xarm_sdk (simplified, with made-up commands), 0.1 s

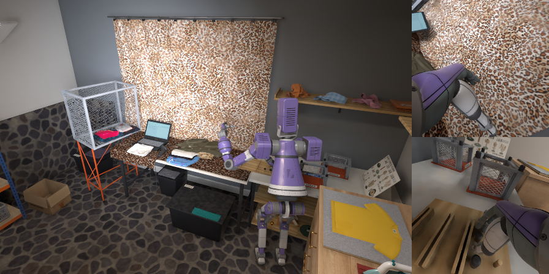R 381 -39 26, 26 -16 -95, -50 -86 0, 32, tips 15 24 124, 24 71 126, 6 70 126, -10 40 66. L 559 412 423, 67 -74 -2, -74 -67 0, 96, tips 15 12 123, 21 -106 124, 4 -106 125, -13 -107 122. Base. Camera -1641 557 1340, 90 4 -43, 4 -100 1
right.set_servo_cartesian([381.1, -38.7, 26.3, 179.9, -17.9, -30.2])
right.set_gripper_position(284)
right.move_thumb(14.8, 23.5, 124.1)
right.move_index(23.9, 70.6, 125.9)
right.move_middle(5.8, 70.5, 125.6)
right.move_ring(-10.1, 40.5, 65.7)
left.set_servo_cartesian([559.4, 411.5, 422.6, 168.7, -88.9, -36.8])
left.set_gripper_position(850)
left.move_thumb(15.1, 12.0, 123.1)
left.move_index(21.1, -105.7, 124.2)
left.move_middle(4.0, -106.2, 125.3)
left.move_ring(-12.5, -106.9, 121.5)
base.move(0.0, 0.0, 0.0)

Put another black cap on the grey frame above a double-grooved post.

right.set_servo_cartesian([380.6, -38.8, 26.5, 180.0, -17.9, -30.2])
right.set_gripper_position(259)
right.move_thumb(14.8, 25.6, 124.1)
right.move_index(23.9, 67.1, 125.4)
right.move_middle(6.3, 67.5, 125.1)
right.move_ring(-10.1, 40.2, 65.5)
left.set_servo_cartesian([559.4, 411.5, 422.6, 168.4, -88.8, -36.4])
